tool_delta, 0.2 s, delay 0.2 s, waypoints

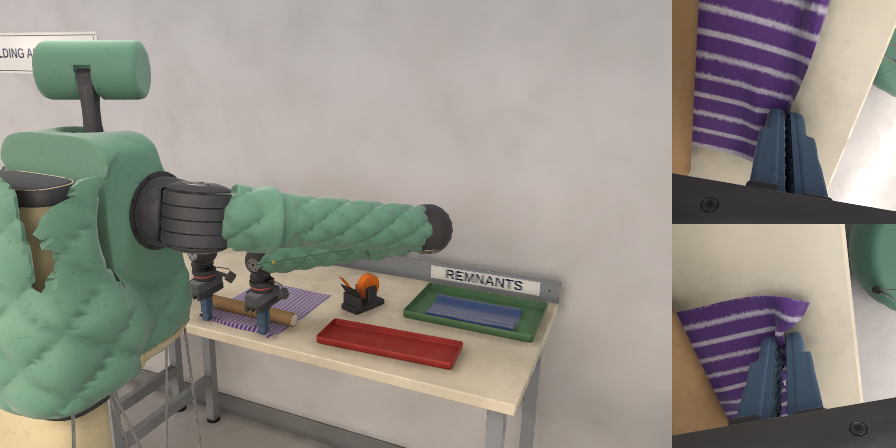R -209 787 1617, 0 100 1, -47 1 -88, 6. L -387 787 1708, 1 100 1, -47 1 -88, 2. Base. Camera 799, 0 28 96, 100 1 0

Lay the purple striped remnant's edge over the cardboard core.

R501496485499501500499 L499495484499500499503 B500500500
